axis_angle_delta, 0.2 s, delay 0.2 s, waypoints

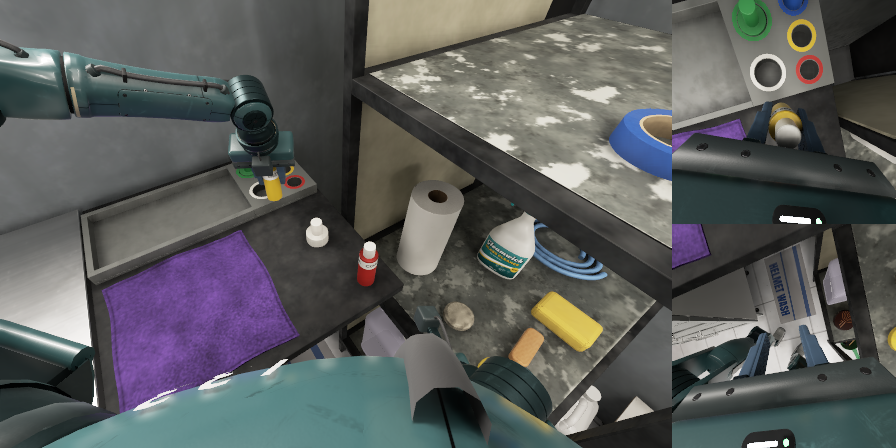R 251 -31 919, 21 38 -90, 70 -70 -13, 42. L 556 280 1010, 31 11 -94, 33 -94 0, 33. Base. Head 15 48. Camera 106 20 1423, 65 17 -74, 26 -97 0

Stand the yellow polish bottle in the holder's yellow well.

right position: 0.0 0.0 0.0; rotation: 0.13 -0.54 0.83 0.2
left position: 5.1 1.3 0.9; rotation: -0.44 -0.72 -0.53 0.3; gripper: 2.9
base: 0.0 0.0 0.0
